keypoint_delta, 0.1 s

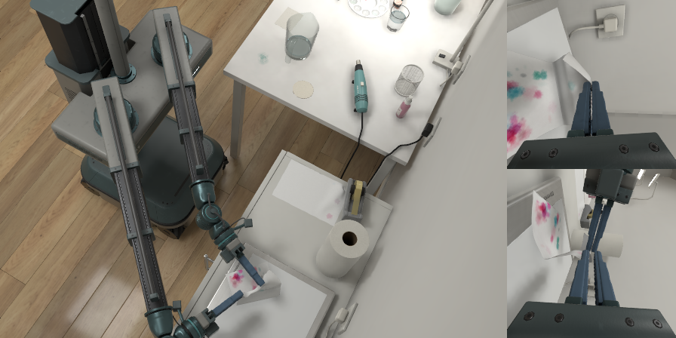R 50 1499 312, 77 13 62, 10 -99 8, 8. L 112 1506 354, 64 16 -75, 10 -99 -13, 2. Camera 2423, 6 90 42, 100 -6 0

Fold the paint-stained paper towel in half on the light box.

R502501502500505499501496500 L500499500499505500500496499
